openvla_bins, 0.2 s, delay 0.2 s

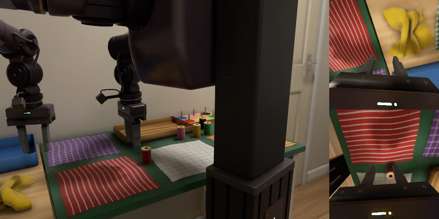R -98 96 801, 3 97 24, -50 -19 84, 46. L -362 107 724, 2 97 24, -99 5 -12, 46. Base. Camera 1164, -2 -97 -24

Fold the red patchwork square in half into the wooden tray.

128 129 128 127 129 130 107 134 129 127 129 154 134 107 128 128 128
